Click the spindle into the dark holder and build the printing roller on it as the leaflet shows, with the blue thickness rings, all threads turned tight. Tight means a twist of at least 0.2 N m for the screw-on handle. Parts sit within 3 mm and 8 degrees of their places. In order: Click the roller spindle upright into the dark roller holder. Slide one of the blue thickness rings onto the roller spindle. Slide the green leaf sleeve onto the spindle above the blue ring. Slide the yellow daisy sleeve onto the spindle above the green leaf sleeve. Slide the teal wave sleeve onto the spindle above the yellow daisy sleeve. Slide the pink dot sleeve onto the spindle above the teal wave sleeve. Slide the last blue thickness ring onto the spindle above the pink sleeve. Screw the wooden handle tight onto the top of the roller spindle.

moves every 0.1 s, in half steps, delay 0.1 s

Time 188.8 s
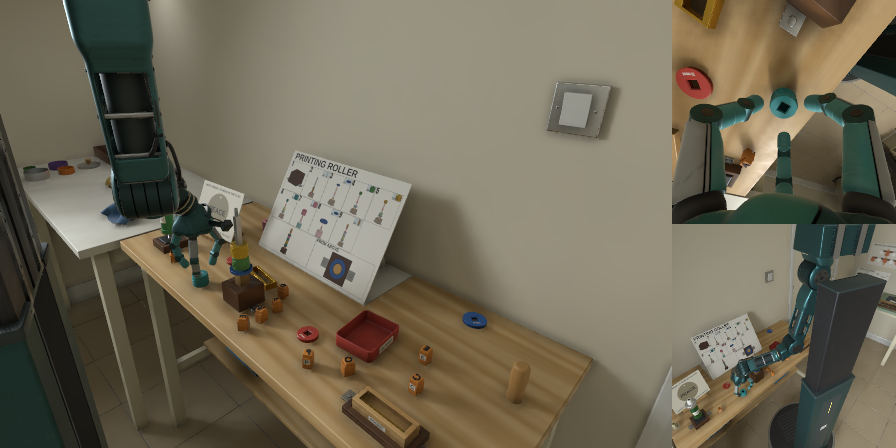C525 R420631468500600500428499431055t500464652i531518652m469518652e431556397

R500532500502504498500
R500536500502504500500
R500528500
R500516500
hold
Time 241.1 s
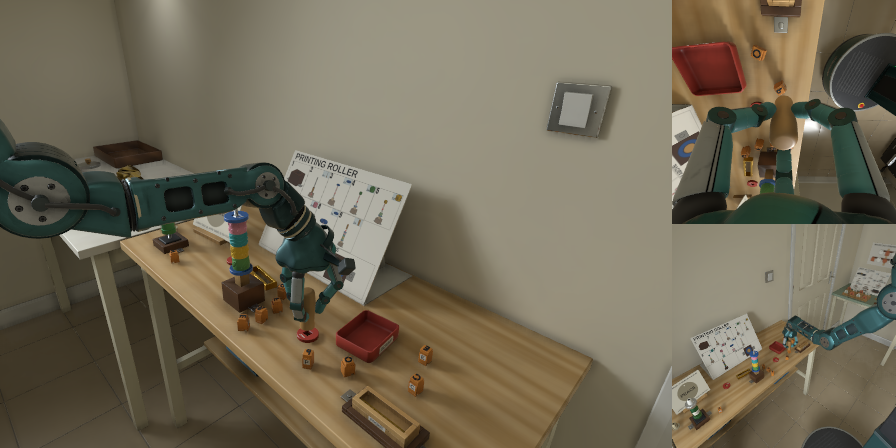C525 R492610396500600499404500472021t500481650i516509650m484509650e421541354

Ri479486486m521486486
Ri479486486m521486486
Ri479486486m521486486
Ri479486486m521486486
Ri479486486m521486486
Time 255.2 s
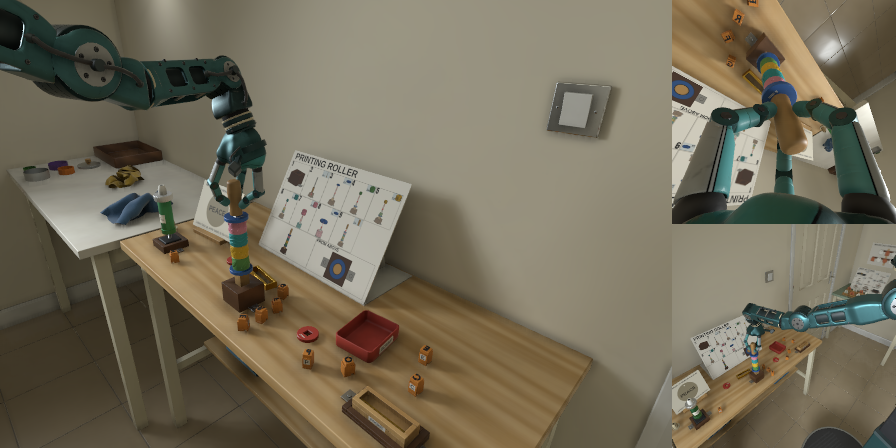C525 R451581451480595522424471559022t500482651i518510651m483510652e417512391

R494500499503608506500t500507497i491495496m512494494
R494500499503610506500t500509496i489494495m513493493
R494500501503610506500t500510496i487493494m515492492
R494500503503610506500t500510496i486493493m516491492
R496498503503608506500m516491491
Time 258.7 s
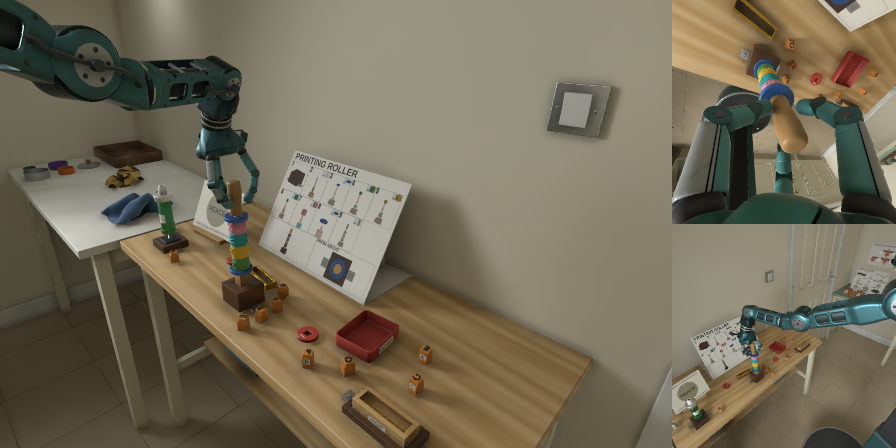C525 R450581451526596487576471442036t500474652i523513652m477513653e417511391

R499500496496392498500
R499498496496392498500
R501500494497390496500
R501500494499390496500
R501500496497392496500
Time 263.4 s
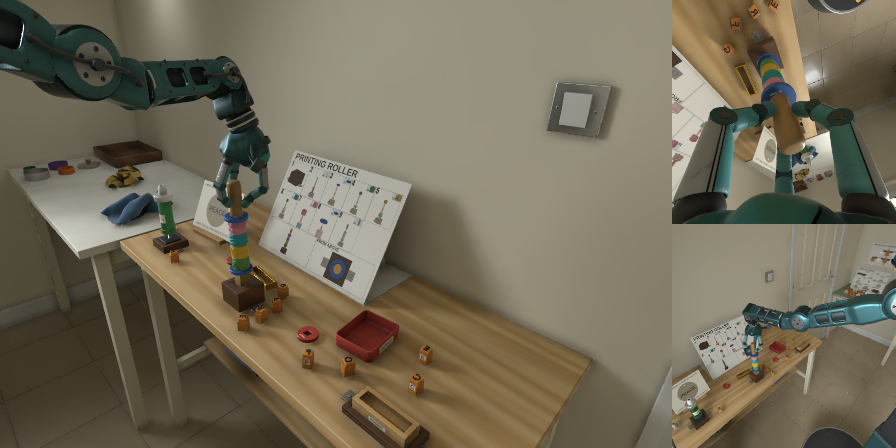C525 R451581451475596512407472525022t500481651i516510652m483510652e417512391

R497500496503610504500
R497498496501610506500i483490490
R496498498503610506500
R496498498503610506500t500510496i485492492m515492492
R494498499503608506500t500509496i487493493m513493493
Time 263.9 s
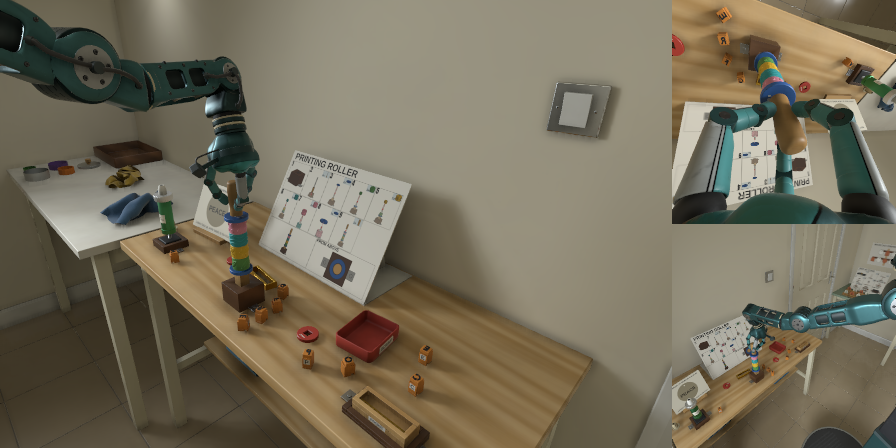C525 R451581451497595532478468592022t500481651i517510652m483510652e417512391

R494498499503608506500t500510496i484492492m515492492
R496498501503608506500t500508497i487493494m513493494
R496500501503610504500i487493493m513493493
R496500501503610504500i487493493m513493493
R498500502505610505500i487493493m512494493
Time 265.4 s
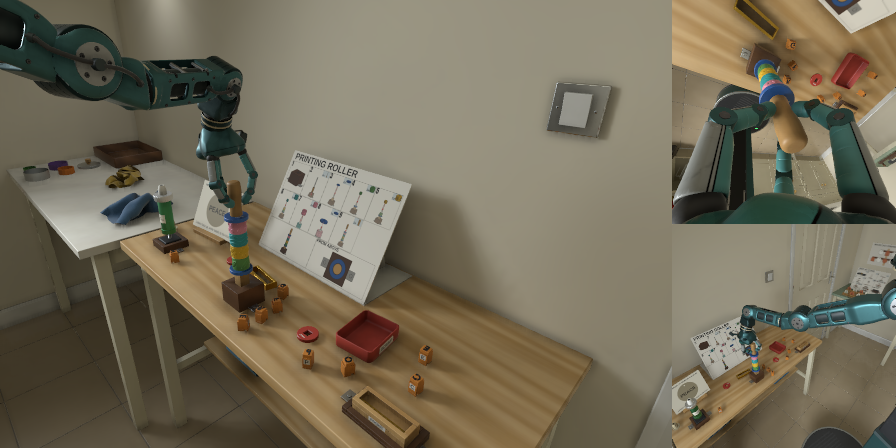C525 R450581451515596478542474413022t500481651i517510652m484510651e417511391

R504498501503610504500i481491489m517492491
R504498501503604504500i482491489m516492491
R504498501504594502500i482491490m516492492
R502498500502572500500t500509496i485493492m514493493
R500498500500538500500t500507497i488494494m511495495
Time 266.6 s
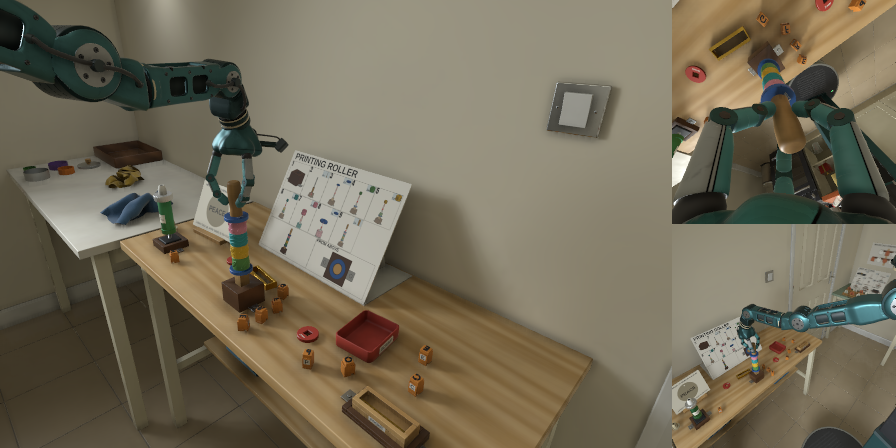C525 R451581451493597477468476408022t500480652i517510652m483510651e417512391

Ri487494493m512495495
Rt500508497i486494493m512495495
Ri486494493m512495494
R500498498500498500500t500507498i489495495m510496496
R498498500500478500500t500503499i496498498m504498498
R496498499498450498500t500499500i501500500m499500500
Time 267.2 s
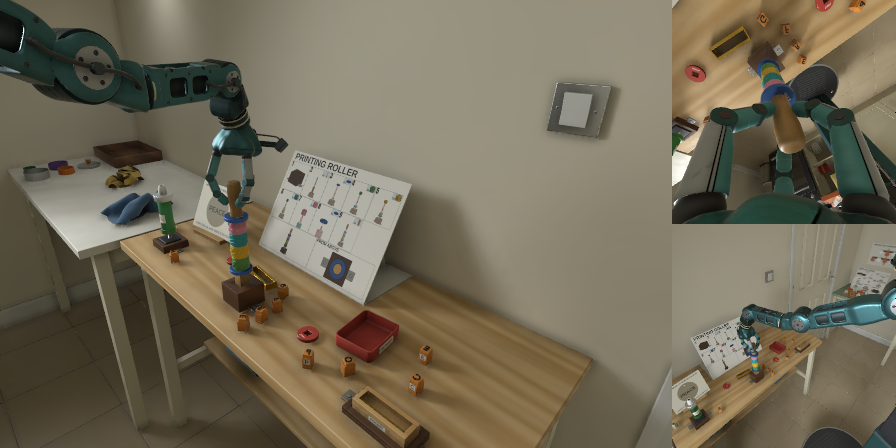C525 R451581451494597477473476407023t500480652i517510652m483510652e417512391

R496498499499422496500
R494498497499402496500t500498500i501501500m499501500
R494500497497392496500t500498500i502501500m498501500
R496500498497392496500t500496499i503502499m496502500
R498500498497392496500
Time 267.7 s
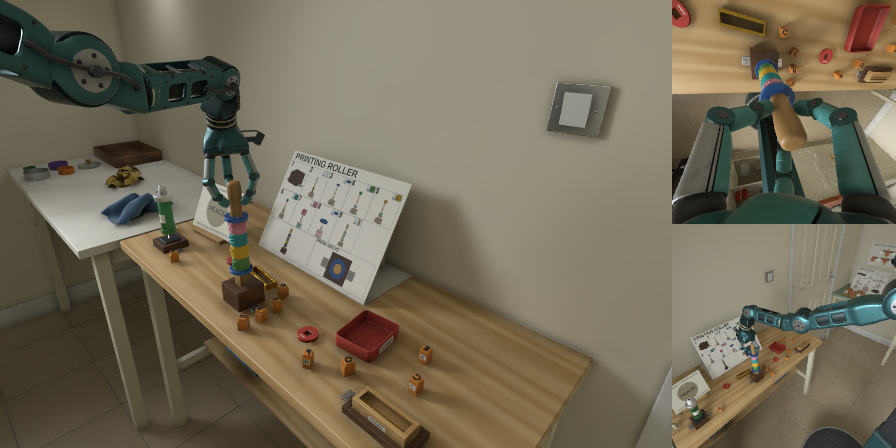C525 R450580451518596480549473417030t500476652i520512652m480511652e417513391

R499500496497390496500m498501500
R497500496497390496500t500499500i502501500m499501500
R499500496497390496500t500499501i502501501m499501501
R501500496497392496500m498501501
R501500496497390496500
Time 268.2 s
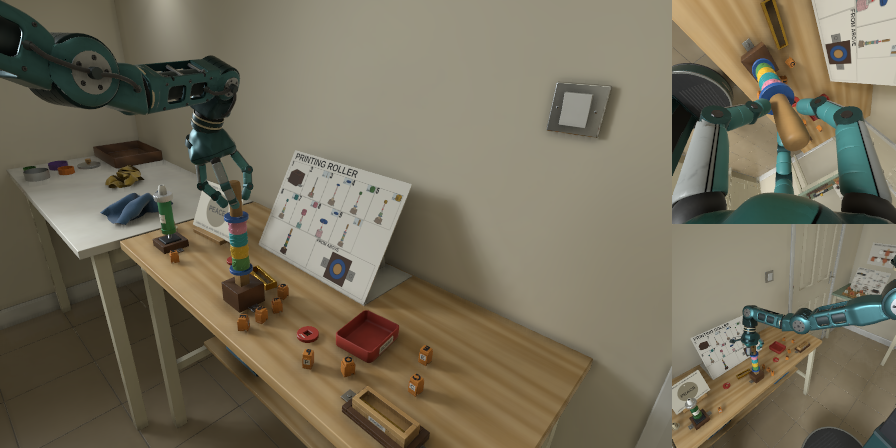C525 R450581451532595506595468502037t500473652i523513652m477513653e417513390

R501500496497390496500
R501500496497392496500
R502498496497392496500
R502498496497390496500
R502498498497390496500
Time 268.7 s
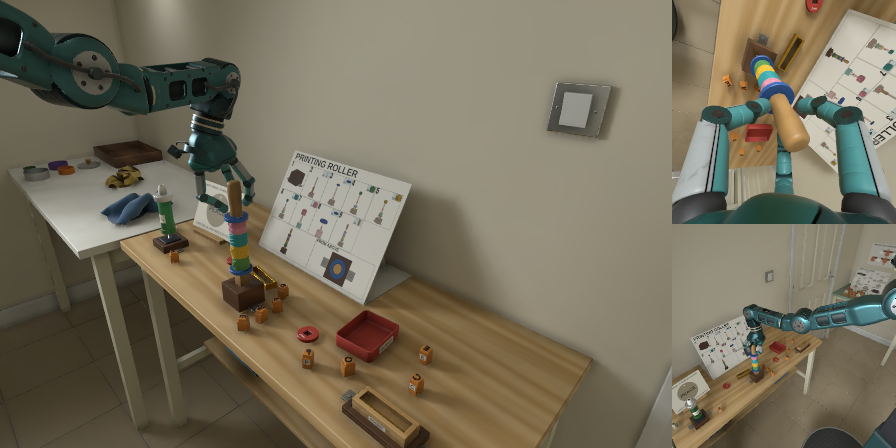C525 R450581450520594528558466574037t500473652i523513653m477513653e417513390

R502500498495390493500
R502500500497390494500
R502500500497390494500
R504500501497392496500
R504500502497392494500
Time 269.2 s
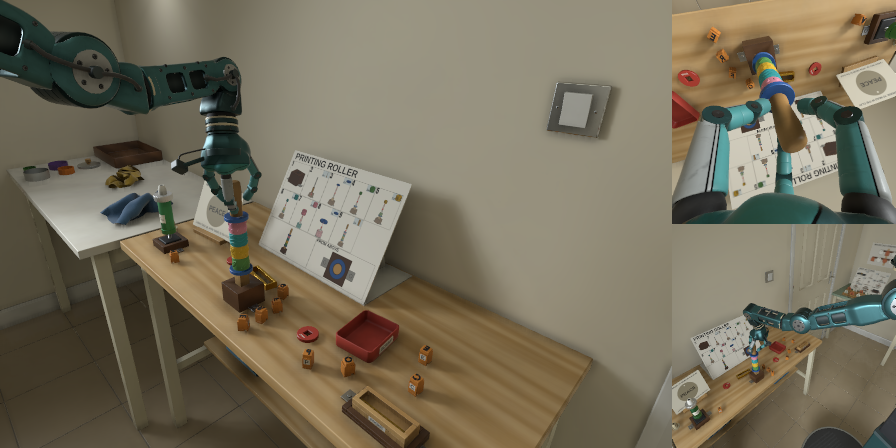C525 R451581450494594532471467590037t500473652i523513653m477513653e417513390

R502500502497390494500
R502500502497390494500
R501500504497392494500
R501500504497392494500
R499500504497390496500
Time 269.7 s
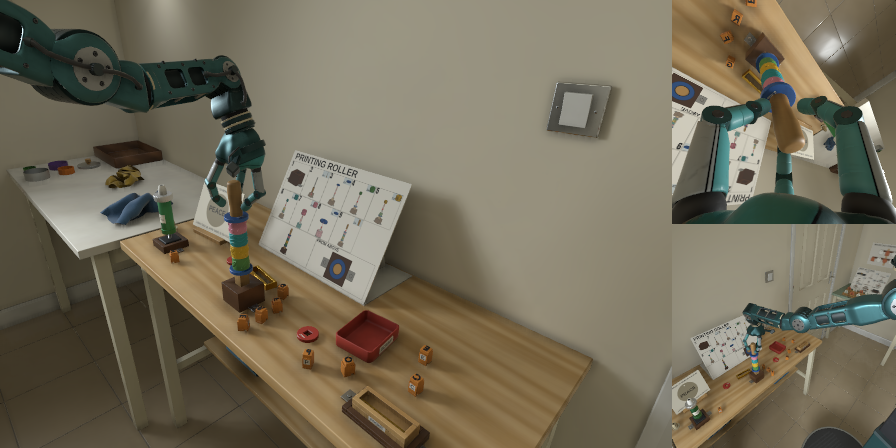C525 R451581451474596510405473518037t500473652i523513653m477513653e417512391

R499498504497390496500
R499498504499392494500
R499500504499392494500
R500502502499402496500
R500500502499414496500
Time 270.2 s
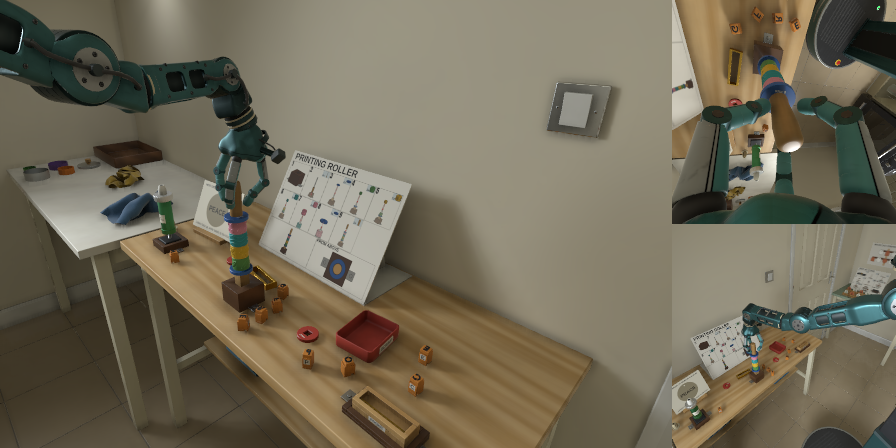C525 R450580451479597487423476441037t500473652i523513653m477513653e417512391

R500500502500446498500
hold
R500500498500496500500
hold
hold
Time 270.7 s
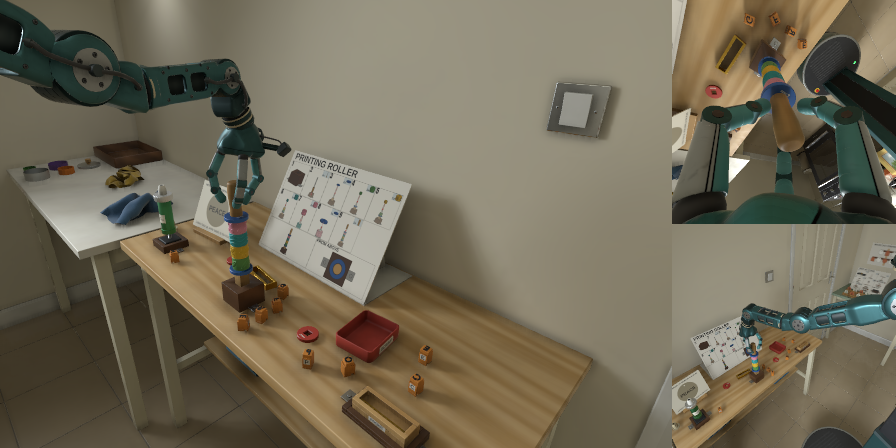C525 R451580451485597482439476424037t500473652i523513653m477513653e417513390

R500500500
hold
Rt500505500i496497500m505497500
hold
Rt500505500i495497500m505497500
Rt500502499i498499499m503498499
Rt500507497i491495496m509495496
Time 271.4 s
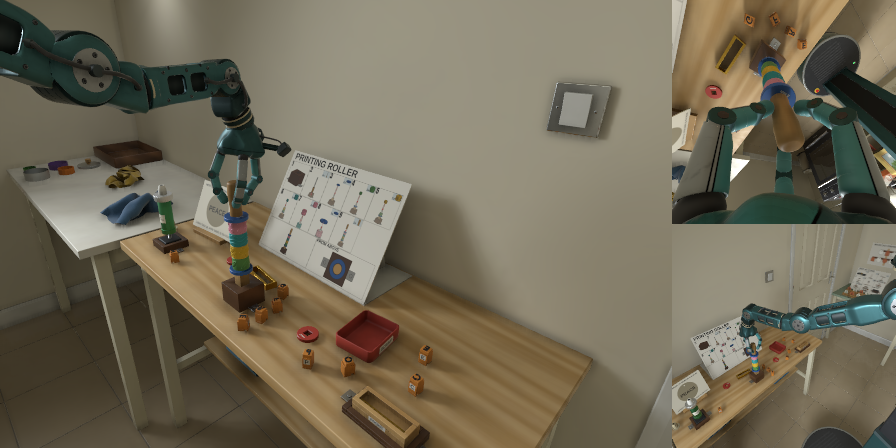C525 R451580451485597482439476424026t500478652i518511652m482510652e417513391

Rt500513494i485491491m515491491
R500500498500512500500t500512495i486492493m514492492
R502498498502536502500t500512494i486492492m514492492
R502498496501564504500t500512494i485491492m515492492
R502498496501588504500
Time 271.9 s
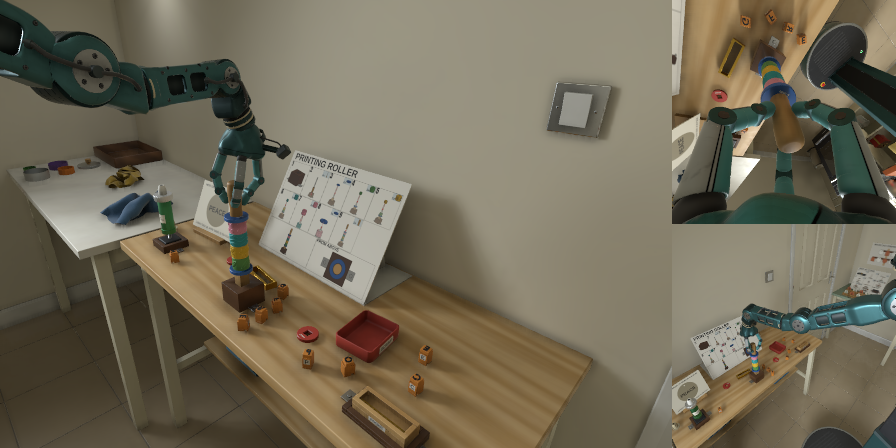C525 R451581451479597487423476440022t500480651i516510651m484509651e417513390

R501498494501604504500t500513494m516491491
R501498494503608504500t500514494i483490491m517490490
R501498494503610504500t500516493i481489489m519489488
R499498494501610506500t500517492i480488488m521488487
R497498494501608506500
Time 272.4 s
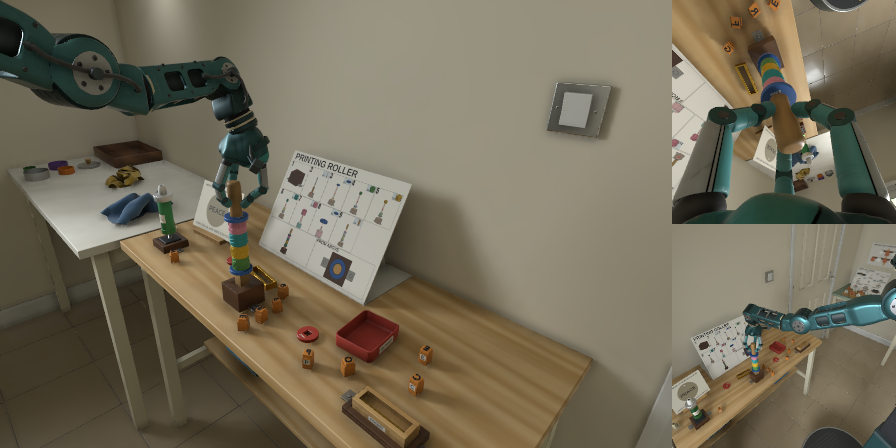C525 R451581451475596513407473526021t500480651i516509651m484509651e417513390

R497498494503608506500
R497498494503610506500
R495498493503610506500
R495498495503610506500
R495498495503608506500
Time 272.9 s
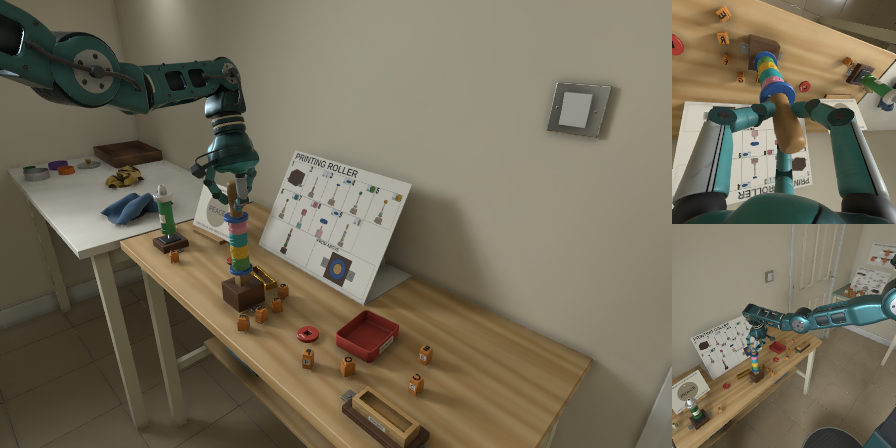C525 R451581451497595532478468592022t500480651i516509651m484509652e417513390

R494498497503608506500
R494498497503610506500
R494498499505610507500
R494498499505610507500
R494498501505610507500
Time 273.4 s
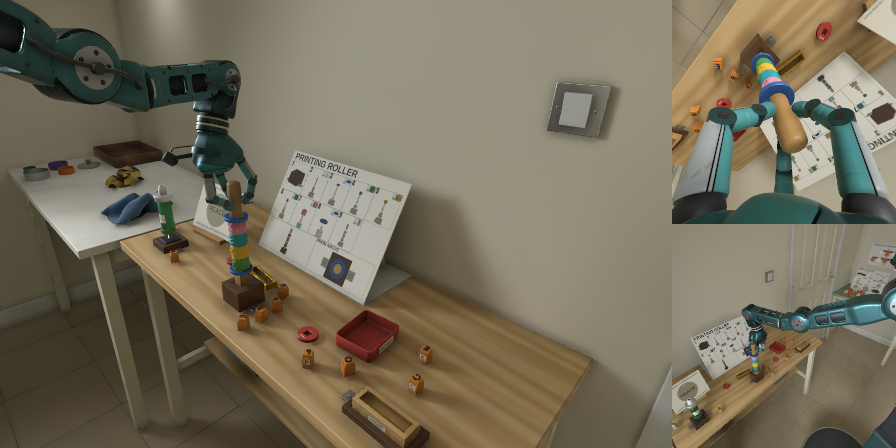C525 R450581451522594524564467569022t500481651i517510652m484509651e417512391

R494498501505610507500
R496498501505610505500t500515493i478488486
R496498503505610505500
R498498504507610505500
R498498504507610505500
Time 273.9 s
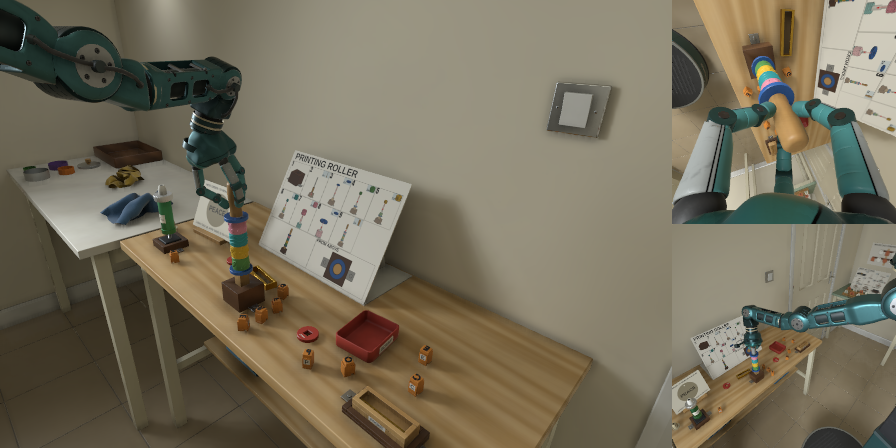C525 R450581451531595502595469495021t500481651i517510652m484509651e417512391

R499498504505610505500
R499498504505610505500
R501498504506610503500
R502498502506610503500
R502498502506610503500
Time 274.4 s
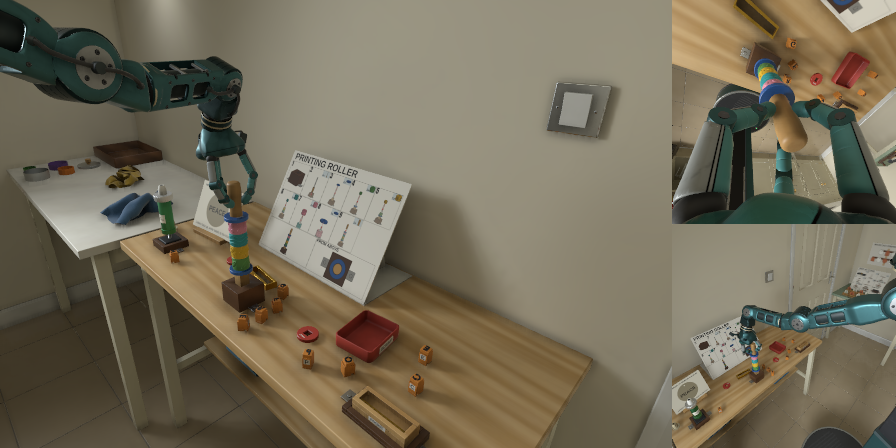C525 R450581451517596479551473418021t500480651i517510652m485509651e417512391

R504498501504610502500m519489488
R504498501504606502500
R504498501504596502500
R502498498504572501500
R502496498502538498500
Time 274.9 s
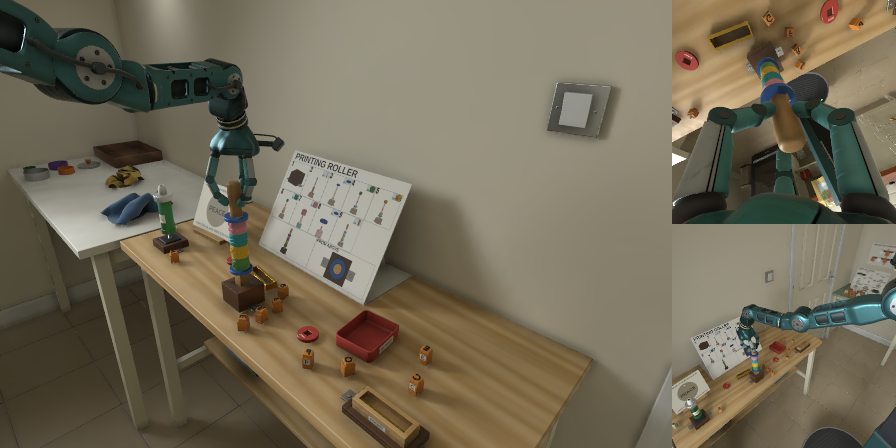C525 R450581451493597477473476407021t500480651i517510651m485509651e417512391

R500498500
hold
hold
R498498500500474498500t500509496i488493493m511494494
R498498500498446498500t500501500i499499500m501499500
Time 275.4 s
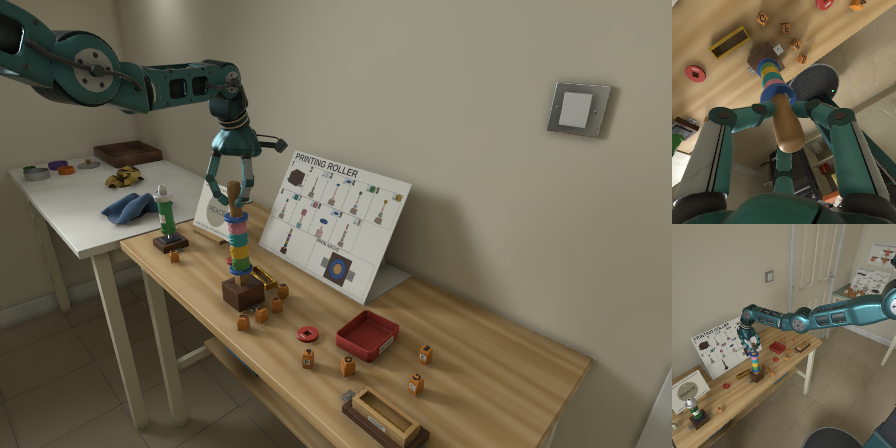C525 R450581451494597477473476407021t500480651i517510651m484509651e417513390

R496498499499418496500t500499500i501500500m499500500
R496498498499400496500t500499500i501500500m499501500
R494500497499392496500t500498499i501501499m499501499
R496498498497392496500t500498499i501501499m498501499
R496500498497390496500t500497499i502501499m497502500
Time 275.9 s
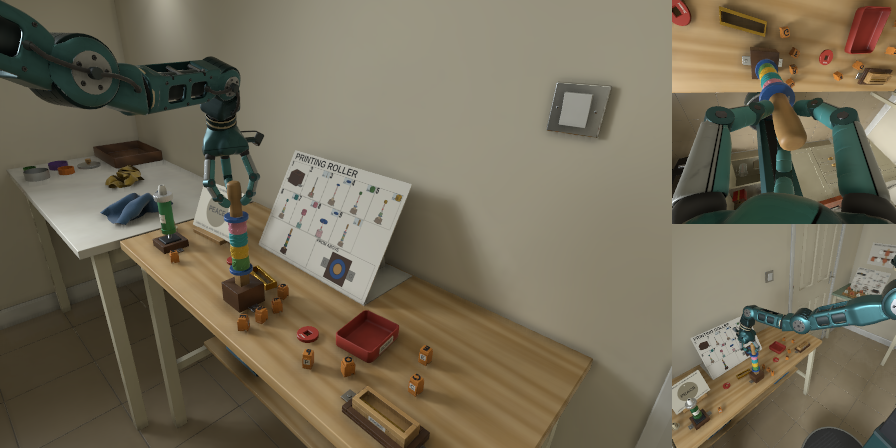C525 R450581451518596480550474418028t500476651i520512652m483510651e417514390

R498498498497390496500t500498500
R498500498499390496500t500500501
R499498496499392496500t500501500
R499500496497392496500t500501500
R501500496497390494500
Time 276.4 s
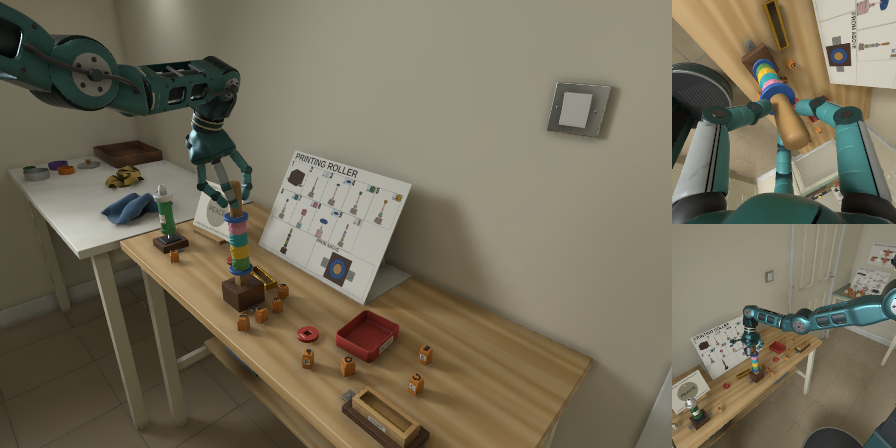C525 R450581451531595504595469495031t500476651i521512651m480511651e417514390

R501500496497390494500
R502500496497392496500t500499501i501500501m498501501
R502498496495390495500t500498501i501501501m497502501
R502498496495392493500i502501501
R502500498497392494500
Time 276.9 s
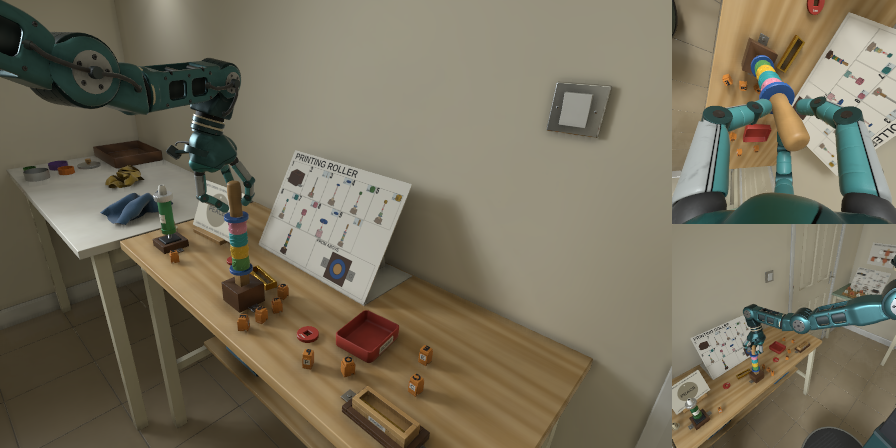C525 R450581450520594528556466575035t500474652i522513652m478513652e417514390

R502500498497390496500t500499500
R502500500497390496500
R502500500497390494500m499501500
R502500502497390494500
R504500501497390494500
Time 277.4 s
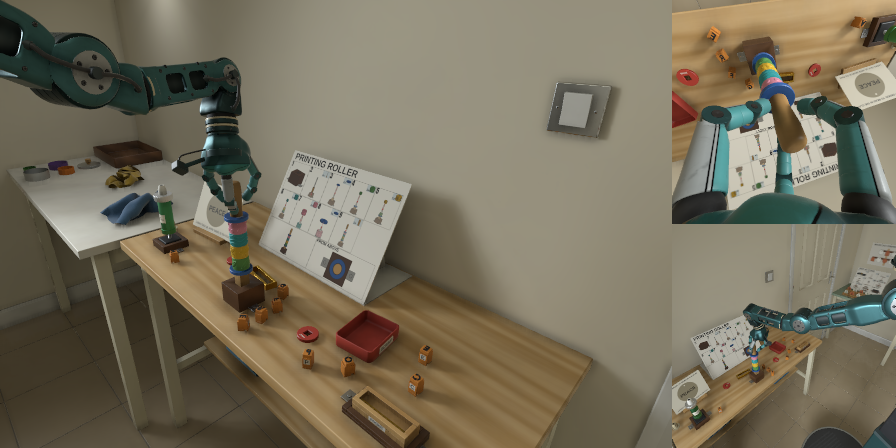C525 R450581450493594532468467589037t500473652i523513652m477513652e417514390

R504498502497392494500
R502500502497392494500
R499500504497390494500
R501500504497390494500
R501500504497390494500
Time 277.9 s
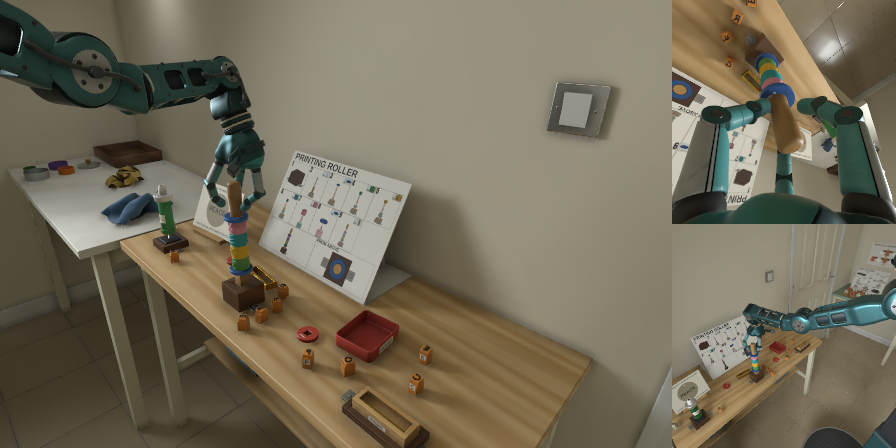C525 R450581451475596512407472525037t500473652i523513652m476514652e417513390

R499498504497394494500
R500500502499402496500
R500500502499416496500
R502500502500448498500
hold
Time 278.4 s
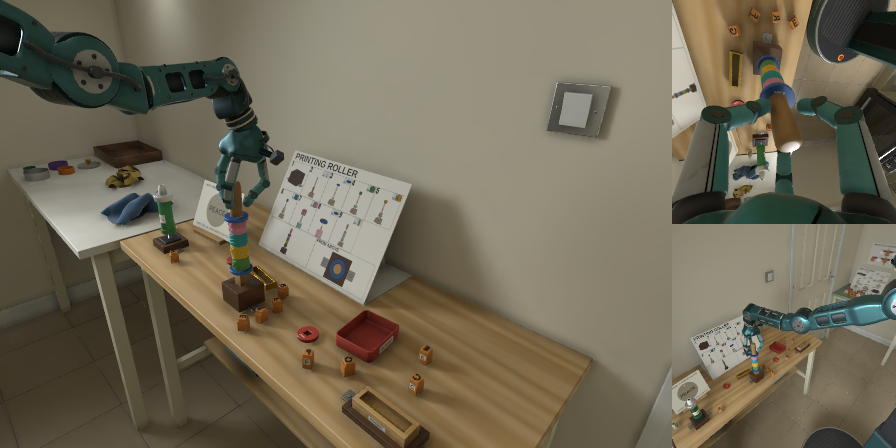C525 R450581451477597491415476453037t500473652i523513652m476514652e417513390

hold
hold
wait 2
Rt500505500i496498500m504498500
Rt500510500i491495500m509495500
Rt500503499i496498499m504498499
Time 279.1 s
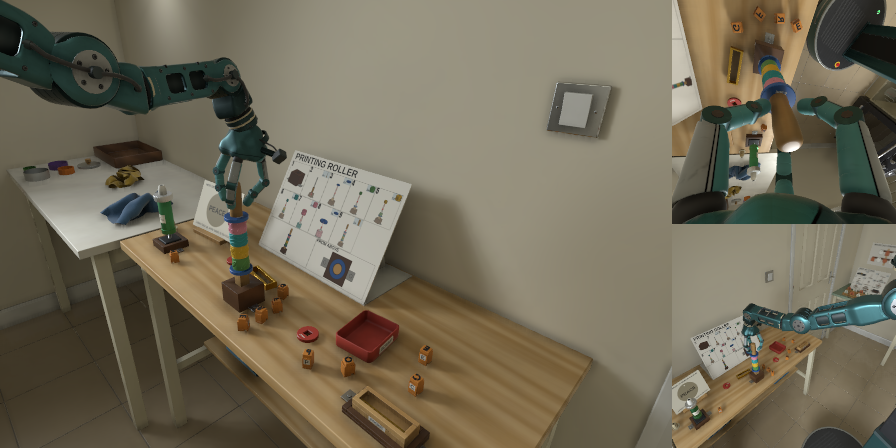C525 R451581451477597491415476452029t500478652i520511652m480512652e417513390

Rt500509496i488493494m512493494
Rt500517491i480488487m521488487
Rt500522489i475485483m526485483
R500498498500514500500
R501498496500538502500t500520489m524486484
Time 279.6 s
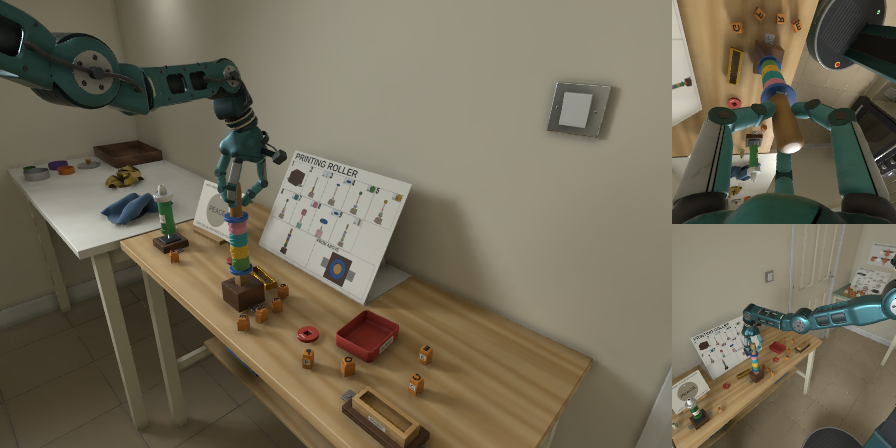C525 R451581451477597491415476453021t500480651i516509650m483510651e417514390

R499498496501568504500
R499498494501592504500
R499498494503606504500
R497498494503610506500
R497498494503612506500
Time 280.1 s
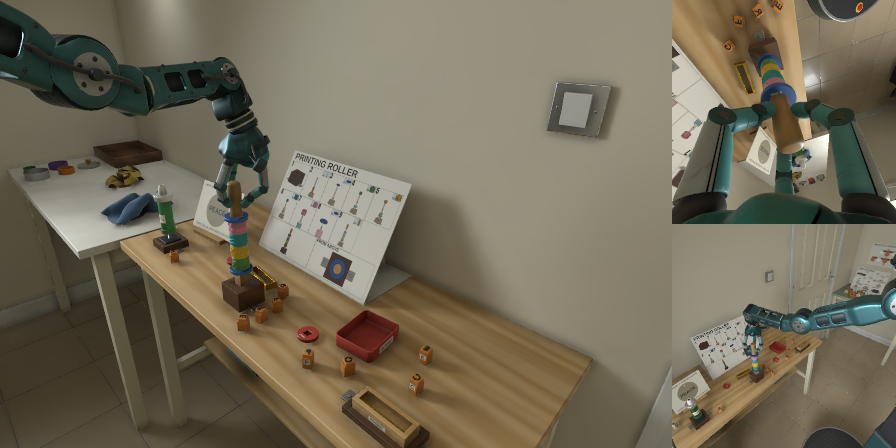C525 R451581451475596511405473519021t500481651i516509650m483510651e416514390

R497498494501612506500
R495498493501612506500
R495498495503610506500t500519490m525485483
R495498495503612506500
R495498495505612507500
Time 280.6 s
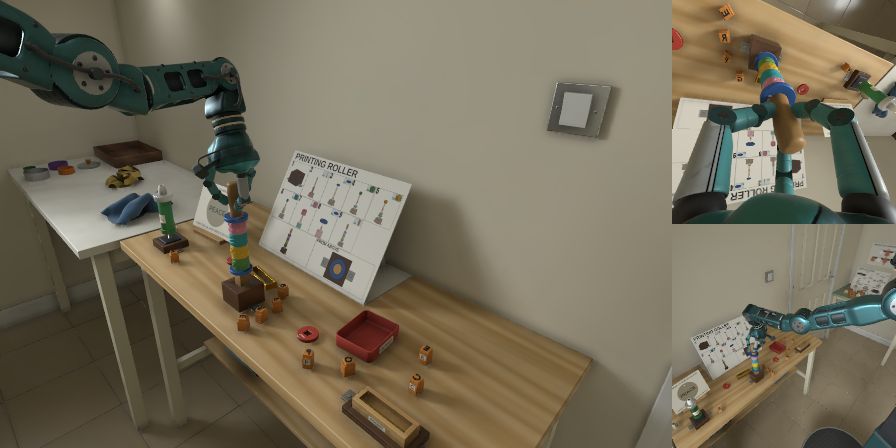C525 R450581451493595531464469588021t500481650i516509650m483510651e416513391

R494498497505610507500
R494498497505610507500
R494498499505612509500
R494498499505612507500
R494500499505612507500
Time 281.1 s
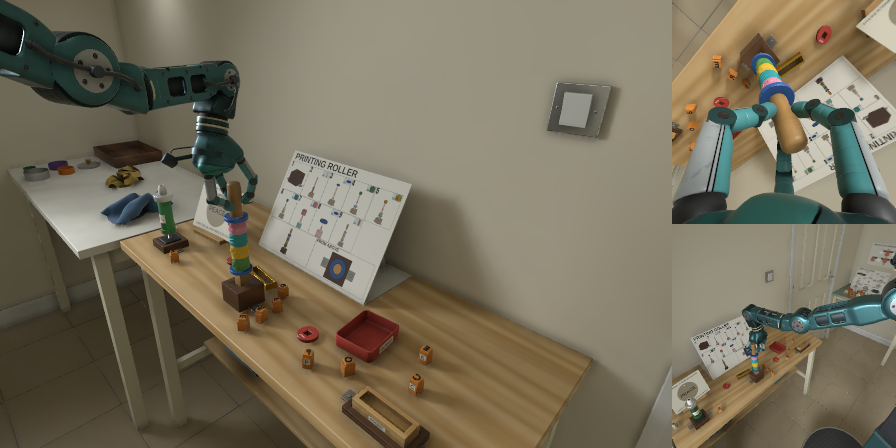C525 R450581451519594527554467577021t500481650i516509651m483510651e417512391

R494500501505612507500
R496500501505612507500t500517491i474485482
R498500502505612505500
R498500502505614505500
R500500502507614505500
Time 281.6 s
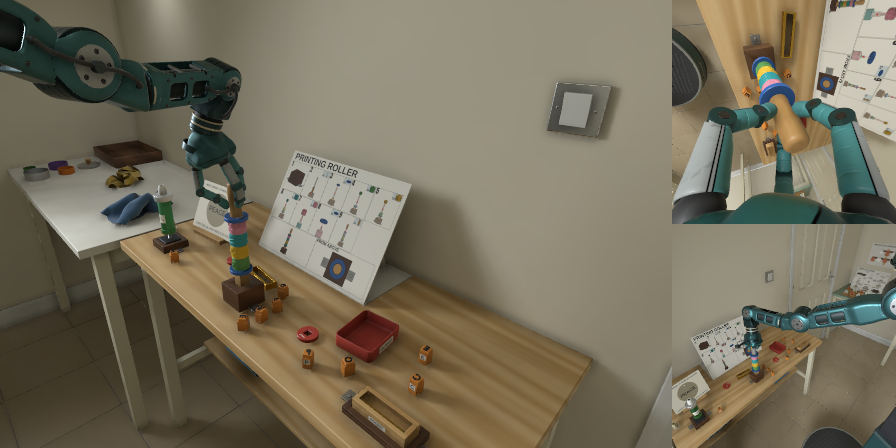C525 R450581451531595503595469498021t500482650i518510651m484509651e417512391

R502502502507614505500
R504502502506614503500t500514493i471484480
R504502501503608504500i472484481
R504502501506598503500
R506502501504574501500m521489486
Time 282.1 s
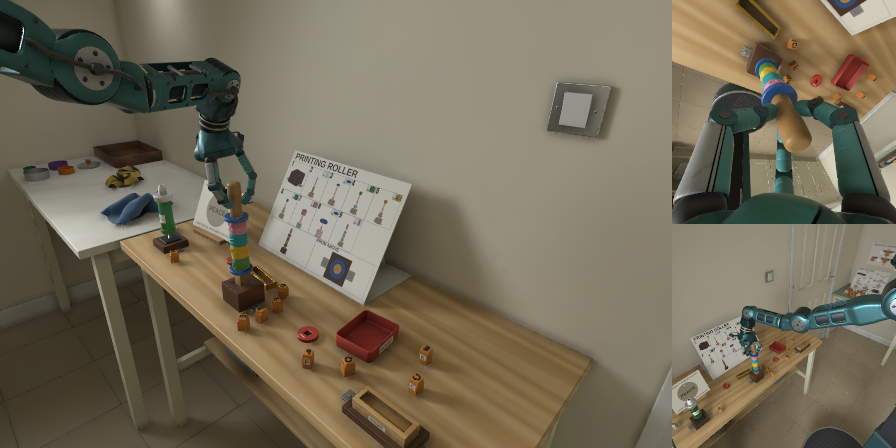C525 R449582451518596480555473421020t500484649i520512652m486508650e417512391

R506502501502540498500m521490486
R506500501502514498500i469483479m520490486
R504500499i468482477m521491486
Rm521491486
Rm521491486
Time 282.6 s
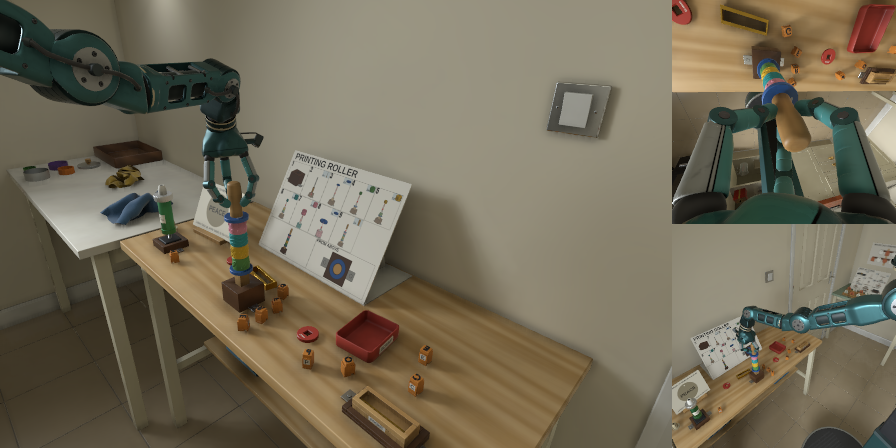C525 R449582451512597478534475409020t500483649i520511652m487508649e417513390

Ri469482478m521491486
R504500499500512498500t501514493m521492486
R506500499500530500500t501514493m522492486
R506502499502554502500t501514493i469481477m522492486
R508502499502572502500t501514494m522492487
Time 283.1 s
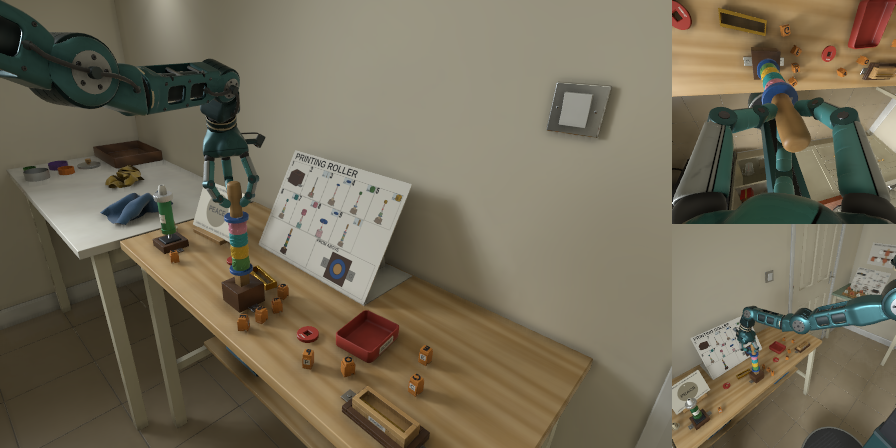C525 R449582451509597477523475406020t500483649i519511652m487508649e417513390

R506502497502580502500t501514494i471482480m522493487
R505502495502576502500t501514493i470482478m524492485
R502502496502556500500t501516492i471483479m523492486
R502502498500528498500t501517492i471483479m523492486
Rt501517492i473484480m525490485
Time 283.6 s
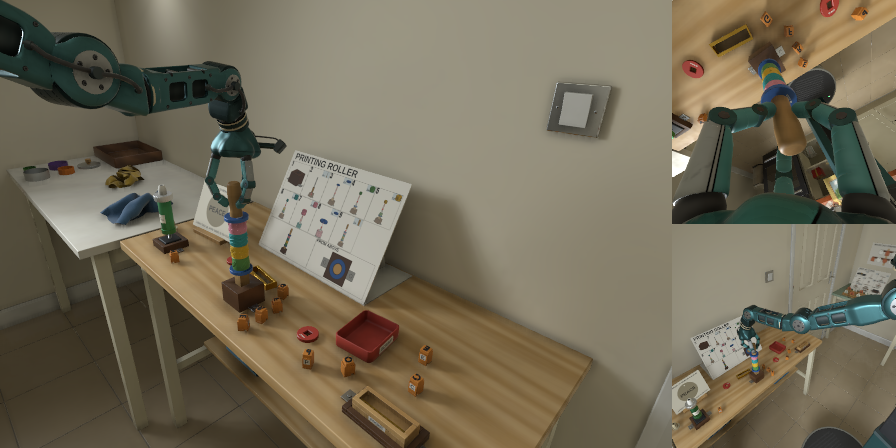C525 R451582451493597478469477408021t500481651i516509650m484509650e417514390

Rt501516492m526490485
Rt501516492m526490485
R499500496t501516492m526490485
R503500494t501516492i474484481m526490484
Rt501516492i473484480m526490484
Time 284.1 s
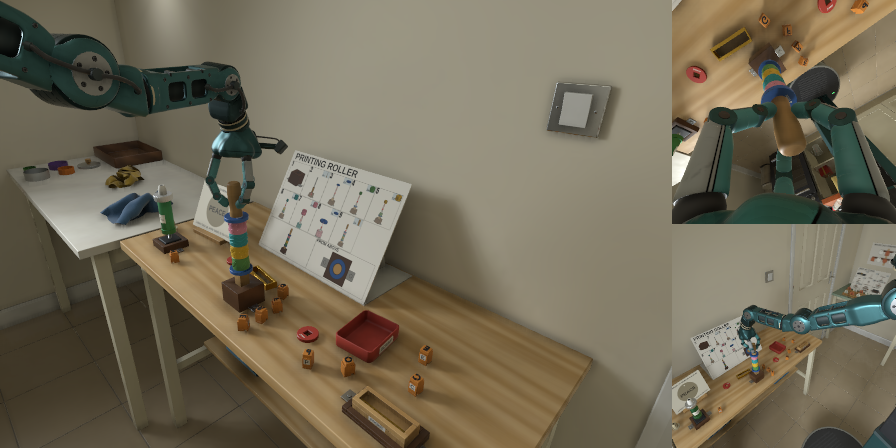C525 R451582451494597478469478408021t500481651i516509650m484509650e417514390

Rt501516492m526490484
Rt501516492i474484481m526490484
Rt501516492i474484481m526490484
Rt501516492i474484481m526490484
Rt500508496i486491492m514495493
R501500496498496500500t500499500i499500500m501500500
R501500496498494500500i501500500m499500500
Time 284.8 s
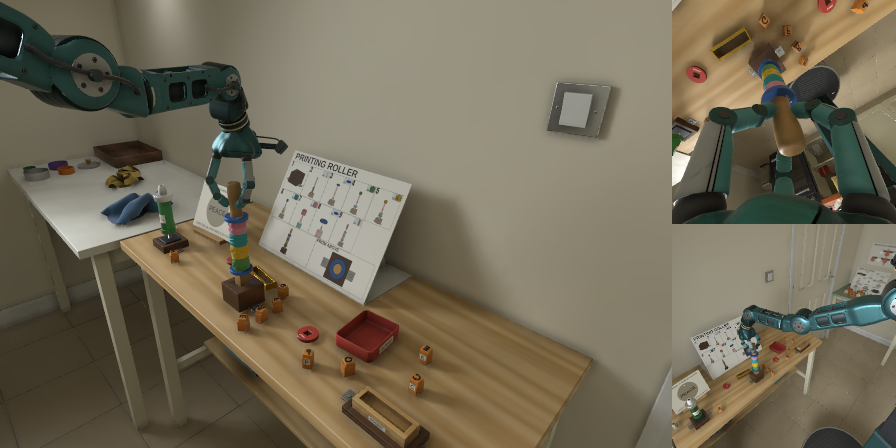C525 R451582451494597478470477407022t500480651i516509650m483510651e417514390

R501502496500492500500t500499500i501501500m499500500
R502490498498492500500t500499500i501501500m499501500
R502468500496492499500t500498500i502501500m498501500
R504432502494490499500t500491500i509505501m492505500
R504400501494486501500t500483501i513508502m485508501
